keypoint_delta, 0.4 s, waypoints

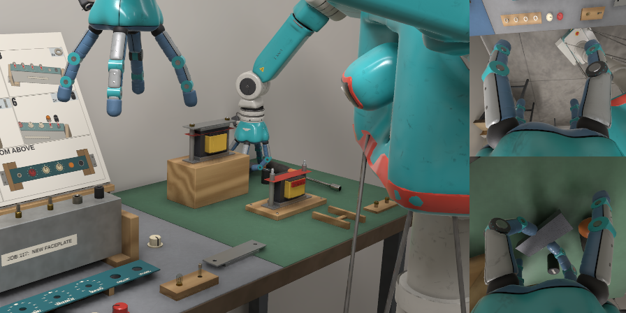R 55 457 1620, 1 100 1, 94 -1 -33, 23, tips 0 -29 111, 82 0 119, 0 8 111, -80 0 119. L -120 134 778, 0 100 0, 4 0 100, 126, tips 0 73 123, 73 0 123, 0 -73 123, -73 0 123. Base. Camera 1324, 1 25 97, 100 -3 0

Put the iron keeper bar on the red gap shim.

R500433496514501496486501506t500509495i498500501m500486488r505500502 L500500500500500499500500499 B500500500
